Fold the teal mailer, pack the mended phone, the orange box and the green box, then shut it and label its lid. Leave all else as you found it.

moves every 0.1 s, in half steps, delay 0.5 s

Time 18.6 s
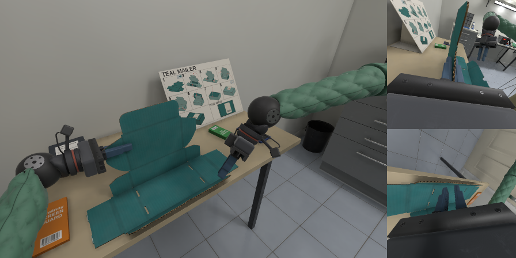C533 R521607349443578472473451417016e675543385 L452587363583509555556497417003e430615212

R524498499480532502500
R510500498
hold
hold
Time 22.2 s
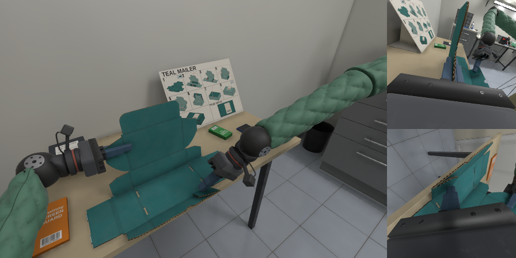C533 R504619348429568483441429461000e658536384 L452587363583509555555497417003e430615213

R483486565
R480482584e503552514
R483482585e498552513
R488480584e500554512
R502484579e508552511
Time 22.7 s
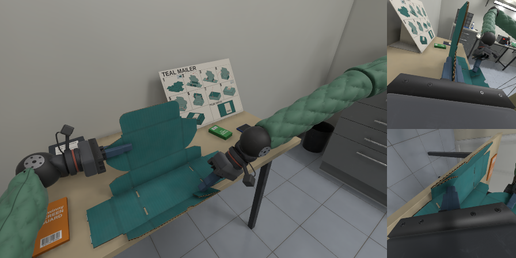C533 R503619349429568483441429461000e658537384 L452587363583509555555497417003e430615213

R528486578e528546509
R551488571
R569490570
R573494569e562542502
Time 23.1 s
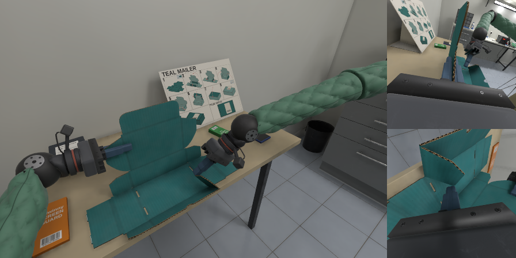C533 R499616366429568483441429461000e660545386 L452587363583509555556497417003e430615212

R549498570501502504500e539540502
R517504574502506508500e509540504
R481514577502510512500e481550508
R457518570503512516500e459546508
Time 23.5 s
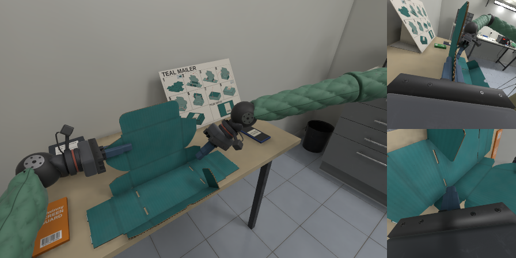C533 R505614382429568483441429461000e671553387 L452587363583509555556497417003e430615212

R446514537503510514500e449536508
R447508501e446520507
R459500468501504504500e452498504
R473500448e464488501
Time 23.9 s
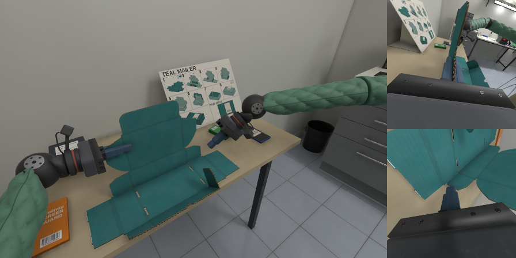C533 R513615398426566485443427462000e677559388 L452587363583509555556497417003e430616212

R496496442e481478498
R510492441
R516494438
R507494433
